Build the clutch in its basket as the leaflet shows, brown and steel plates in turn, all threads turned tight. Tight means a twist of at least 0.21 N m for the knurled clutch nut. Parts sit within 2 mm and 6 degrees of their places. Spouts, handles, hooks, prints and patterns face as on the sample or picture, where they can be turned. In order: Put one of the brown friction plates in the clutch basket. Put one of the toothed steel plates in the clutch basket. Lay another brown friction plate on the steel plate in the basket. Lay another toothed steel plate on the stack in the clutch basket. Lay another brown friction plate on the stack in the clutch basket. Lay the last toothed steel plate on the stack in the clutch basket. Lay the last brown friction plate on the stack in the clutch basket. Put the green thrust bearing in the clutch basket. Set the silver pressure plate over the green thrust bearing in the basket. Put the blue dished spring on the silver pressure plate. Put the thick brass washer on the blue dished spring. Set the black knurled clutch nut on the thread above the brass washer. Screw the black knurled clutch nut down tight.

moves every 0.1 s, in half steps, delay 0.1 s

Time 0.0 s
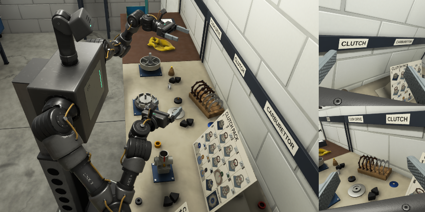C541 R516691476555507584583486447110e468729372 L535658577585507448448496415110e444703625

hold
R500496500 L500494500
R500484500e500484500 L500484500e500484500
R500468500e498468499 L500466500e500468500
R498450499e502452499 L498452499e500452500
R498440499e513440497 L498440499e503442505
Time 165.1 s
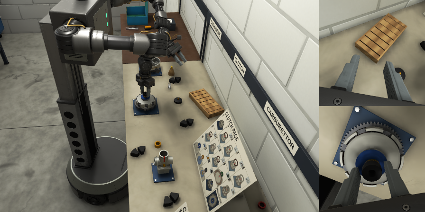C541 R485750568500600500580500440039e500643522 L543724617563564457443500418040e496648705

R500500500500380500500e499506496
R500500500500382500500
R500500500500380500500e501498498
R501500498500380500500e500500500
R498500499500380500500
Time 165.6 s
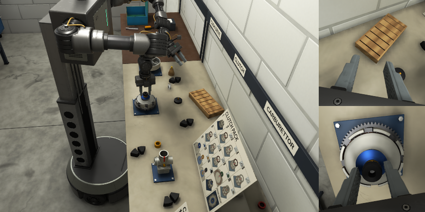C541 R485751568500600500593500536039e500643522 L543724617563564457443500418040e496648705

R498500499500382500500e500500500
R500498500500380500500e500506494
R500500500500380500500
R500500500500390500500
R500500500500408500500e500470523
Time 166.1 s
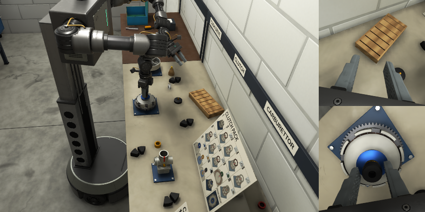C541 R485751568500600500521500598039e500644522 L543724617563564457443500418040e496648705

R500500500500436500500e499450539
R500498500500466500500
hold
hold
R501500498500502500480
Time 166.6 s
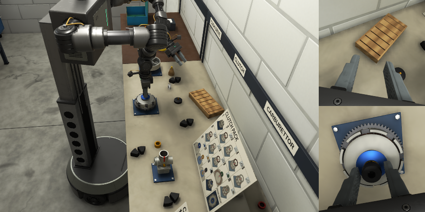C541 R485750568500600500483500598039e500636528 L543724617563564457443500418040e496648705

hold
hold
hold
R500500500500514500500e502514486
R500500500500540500500e502526478
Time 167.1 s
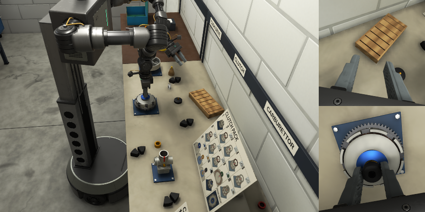C541 R485750568500600500484500599029e500637528 L543724617563564457443500418040e496648705

R500500500500572500500
R500500500500596500500
R500500500500612500500
R501500498500618500500
R501500498500620500500
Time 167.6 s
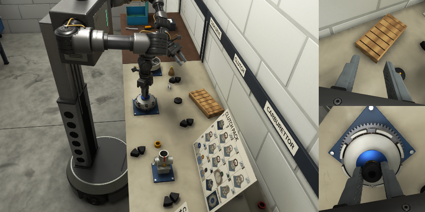C541 R485751568500600500551500586029e500643523 L543724617563564457443500418040e496648705

R501500498500620500500
R501500498500620500500
R499500498500620500500
R499500498500620500500
R499500498500620500500
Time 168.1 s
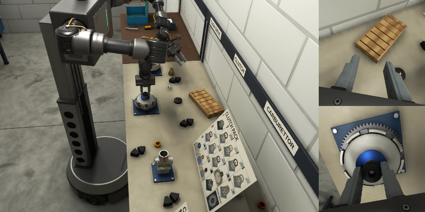C541 R485751568500600500600500503029e500649518 L544724617563564457443500418040e496648705

R499500498500620500500e498510493
R499500498500620500500
R497500497500618500500
R497500497500618500500
R496500499500620500500e498516493
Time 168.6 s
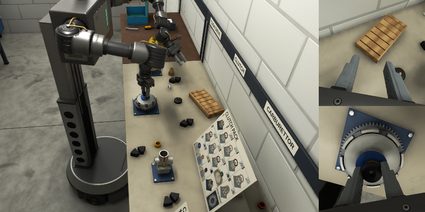C541 R485751568500600500557500418029e499654516 L544725617563564457443500418040e496648705

R496500499500620500500e499508496
R496500499500620500500e501496502
R496500499500620500500e501492502
R496500499500620500500
R496500501500620500500e500502500
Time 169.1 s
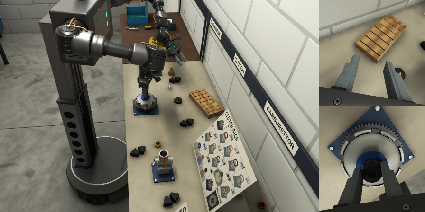C541 R485751568500600500460500408029e499655515 L544724617563564457443500418040e496648705

R496500501500620500500e501496502
R498500501500618500500
R498500501500618500500e500500500
R498500501500620500500e501494502
R498500501500620500500
